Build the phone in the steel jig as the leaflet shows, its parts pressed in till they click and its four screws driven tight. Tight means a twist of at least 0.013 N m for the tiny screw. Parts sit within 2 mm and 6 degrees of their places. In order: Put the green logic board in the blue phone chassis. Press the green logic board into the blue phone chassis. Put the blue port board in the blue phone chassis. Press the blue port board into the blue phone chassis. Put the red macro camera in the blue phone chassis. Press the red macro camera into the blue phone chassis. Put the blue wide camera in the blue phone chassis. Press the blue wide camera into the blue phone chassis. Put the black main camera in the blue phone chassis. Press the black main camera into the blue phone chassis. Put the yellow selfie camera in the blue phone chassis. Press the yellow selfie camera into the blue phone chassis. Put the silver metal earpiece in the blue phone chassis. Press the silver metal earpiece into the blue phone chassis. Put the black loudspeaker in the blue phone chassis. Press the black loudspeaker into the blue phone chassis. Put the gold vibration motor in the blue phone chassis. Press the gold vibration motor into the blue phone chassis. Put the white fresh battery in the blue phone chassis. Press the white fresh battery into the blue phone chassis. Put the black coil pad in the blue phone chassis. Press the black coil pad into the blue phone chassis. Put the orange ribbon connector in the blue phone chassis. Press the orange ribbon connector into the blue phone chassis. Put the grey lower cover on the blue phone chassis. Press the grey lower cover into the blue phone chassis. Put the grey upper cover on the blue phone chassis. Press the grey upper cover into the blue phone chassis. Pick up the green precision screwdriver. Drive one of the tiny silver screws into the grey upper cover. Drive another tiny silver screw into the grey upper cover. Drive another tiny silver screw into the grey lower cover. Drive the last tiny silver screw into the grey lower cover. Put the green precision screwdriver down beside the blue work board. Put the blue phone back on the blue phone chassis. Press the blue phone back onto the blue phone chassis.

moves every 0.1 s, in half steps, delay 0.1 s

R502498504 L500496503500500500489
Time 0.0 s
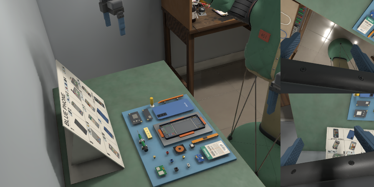C536 R465623530500600500554500416110e506587649 L581630381500600500446500584110e706596387

L495500506500502500500
L485508509500506500479
L468522515500514500500
L446536524500524500489
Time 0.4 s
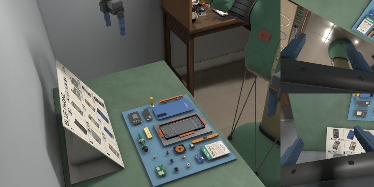C536 R465623530500600500554500416110e506587649 L578631382500600500449500586089e705596387

L428548530500534500500e421494497
L420554534499542502490e413496498
L418558537499550502500e408502497
L419558535499554502489e403508497
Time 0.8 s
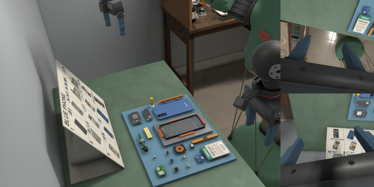C536 R465623530500600500554500416110e506587649 L562643388500600500475500597068e691595387

L417560534500556500500e399514499
L418558533500556500490e399518502
L417558534500556503500e399520505
R502496501 L414560535500556503489
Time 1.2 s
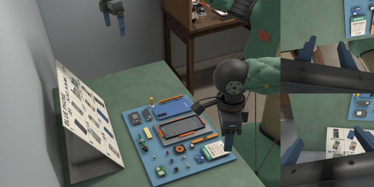C536 R465623530500600500554500416110e506587649 L544656395501600500517500599047e673597387

L417558534499556502500
L418558533499556502490
L417558534500556500500e394534518
L418558533500556500489e396534523
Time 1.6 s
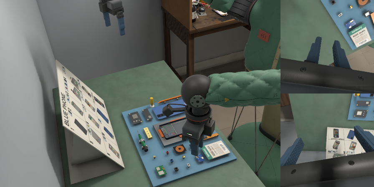C536 R465623530500600500554500416110e506587649 L525670402500600500556500583026e654602388

L418558533500556503500e397542524
L420558531500552503500e403546526
L428554530499548502500e407546528
L436550526499544502500e417546529
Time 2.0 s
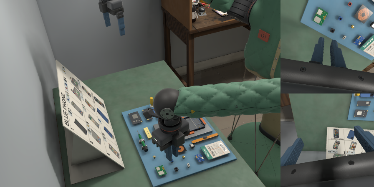C536 R465623530500600500554500416110e506587649 L507684409501600500585499553015e634609393

L452544519499534502500e433544524
L467540512499524502500e447538519
L483528505500512503500e465528513
L495520503502506501500
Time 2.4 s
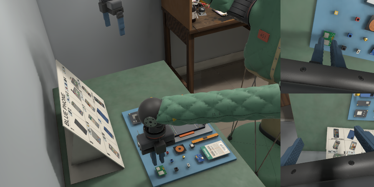C536 R465623530500600500554500416110e506587649 L497694413500600500595500532015e622615397

L500508500
hold
hold
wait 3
L507494498
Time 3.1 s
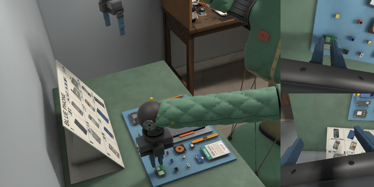C536 R465623530500600500554500416110e506587649 L496696414500600500595500530015e621617398

hold
hold
hold
L503506500
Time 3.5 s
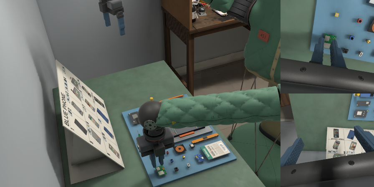C536 R465623530500600500554500416110e506587649 L497695413500600500595500530015e621617397

L504514498
L504520498499502502500
L504522498
L503516500
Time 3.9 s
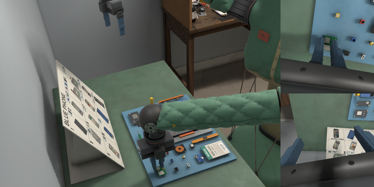C536 R465623530500600500554500416110e506587649 L497699413500600500595501530015e621619397

L503508500
L502502501
L503500500
L503500500500500500494
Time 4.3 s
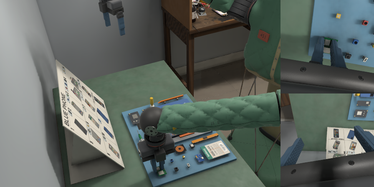C536 R465623530500600500554500416110e506587649 L497701413500600500596501530015e621620397

hold
hold
hold
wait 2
L503488500
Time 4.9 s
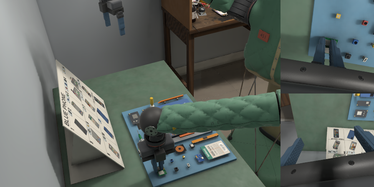C536 R465623530500600500554500416110e506587649 L497701413500600500595500530010e621620397

L503474502
L506462512e487488510
L509460527
L515464550
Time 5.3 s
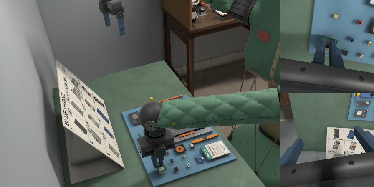C536 R465623530500600500554500416110e506587649 L497696415500600500595500530010e622618397

L518474568
L522488586e483492512
L525494598e478490516
L525496601e475494516
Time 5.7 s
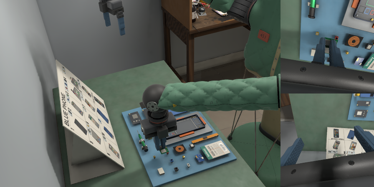C536 R465623530500600500554500416110e506587649 L501692431499600499596501530010e622613398

L525496601e475496516
L523500587e472500516
L522502579e472504516
L517506562e473508515
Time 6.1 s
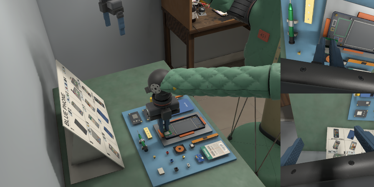C536 R465623530500600500554500416110e506587649 L506692452499600499596501530010e620609401

L513510545e475510513
L509510525
L506510512
L503506502
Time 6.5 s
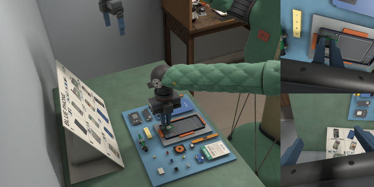C536 R465623530500600500554500416110e506587649 L508695460500600500595501530010e617609403

hold
hold
hold
L503502500
L503508500
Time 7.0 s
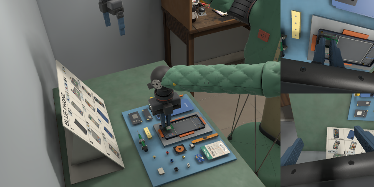C536 R465623530500600500554500416110e506587649 L508696461500600500595500530010e617609403

L501510498500502500500
L501510498
L503508500
hold
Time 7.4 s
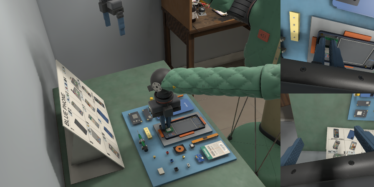C536 R465623530500600500554500416110e506587649 L507699460500600500596500529010e616611402

L503500500500500500500
L503498500500500500505
L503498500
hold
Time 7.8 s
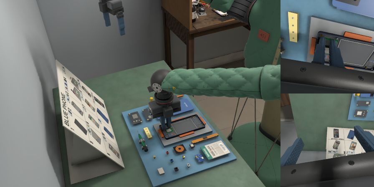C536 R465623530500600500554500416110e506587649 L507699461500600500596500529015e616612402

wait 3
L503494500
L504490498
L511492493
L519496489
